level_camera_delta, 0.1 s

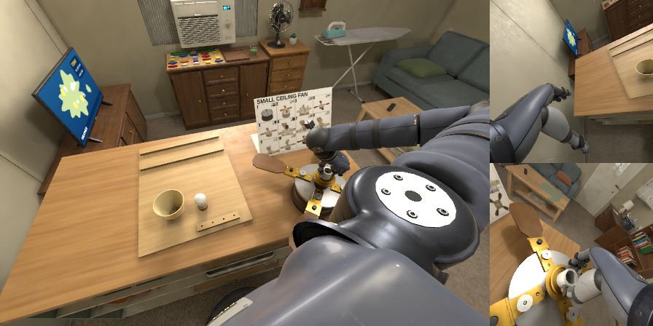R 313 569 427, 0 100 0, 99 0 16, 29, tips 16 24 124, 24 68 126, 6 68 125, -10 42 56, -22 42 51. L -465 277 -37, 0 100 0, 64 0 -77, 96, tips 15 12 123, 21 -106 124, 4 -106 125, -13 -107 122, -28 -104 102. Base. Head -40 50. Camera 761, 0 77 64, 100 0 0

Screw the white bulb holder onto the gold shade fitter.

R501501500500500500485t502517496i499491498m500493498r500500500l501499500 L500500500 B500500500 E500500
